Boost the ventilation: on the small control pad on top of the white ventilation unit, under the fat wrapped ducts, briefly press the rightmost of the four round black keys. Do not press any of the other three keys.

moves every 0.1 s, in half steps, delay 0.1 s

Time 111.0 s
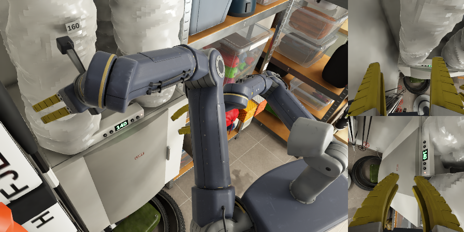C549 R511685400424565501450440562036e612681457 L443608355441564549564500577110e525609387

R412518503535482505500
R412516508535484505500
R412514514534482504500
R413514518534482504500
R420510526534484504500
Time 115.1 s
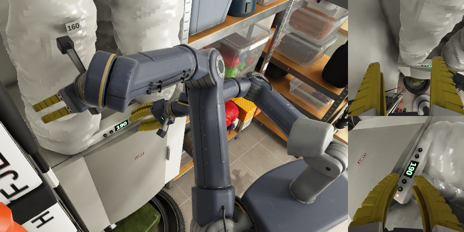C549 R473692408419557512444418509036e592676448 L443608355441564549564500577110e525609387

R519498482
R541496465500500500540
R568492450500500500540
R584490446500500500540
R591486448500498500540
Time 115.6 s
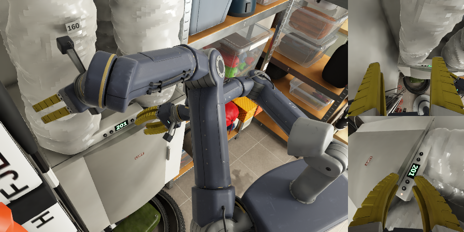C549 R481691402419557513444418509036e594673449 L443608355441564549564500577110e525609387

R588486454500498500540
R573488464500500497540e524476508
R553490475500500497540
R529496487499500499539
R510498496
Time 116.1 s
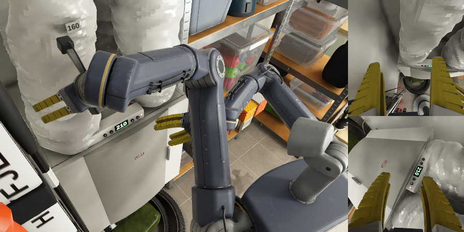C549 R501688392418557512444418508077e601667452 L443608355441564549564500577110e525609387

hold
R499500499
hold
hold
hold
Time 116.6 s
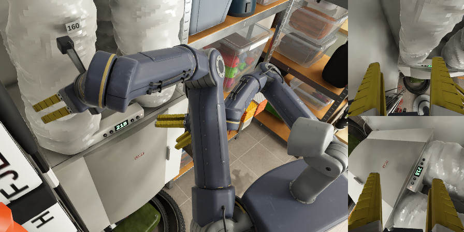C549 R502688391419557512444418509110e602667452 L443608355441564549564500577110e525609387

hold
hold
hold
hold
hold
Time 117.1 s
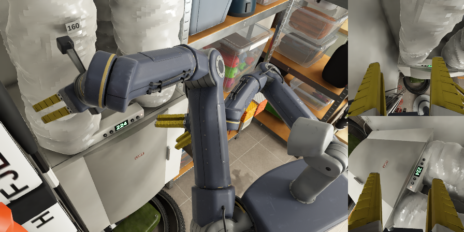C549 R502688391419557512444418509110e602667452 L443608355441564549564500577110e525609387

hold
hold
hold
hold
hold
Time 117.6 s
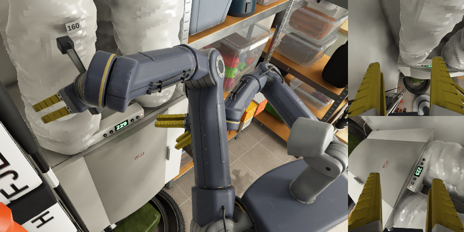C549 R502688391419557512444418509110e602667452 L443608355441564549564500577110e525609387

hold
hold
hold
hold
hold
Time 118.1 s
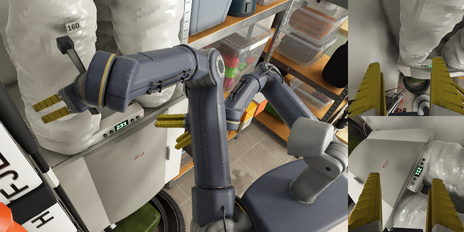C549 R502688391419557512444418509110e602667452 L443608355441564549564500577110e525609387

done
